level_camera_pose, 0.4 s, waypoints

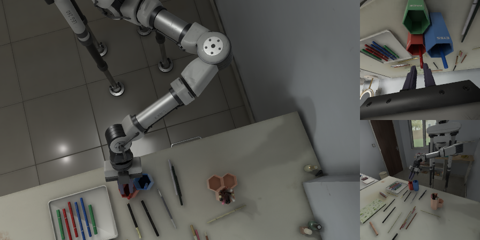R -184 1111 -12, -1 77 -63, 98 12 14, 18. Camera 1258, -1 98 19, 100 1 0
R454778247499577437598512514018

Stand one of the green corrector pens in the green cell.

R447775245504576435564548560018
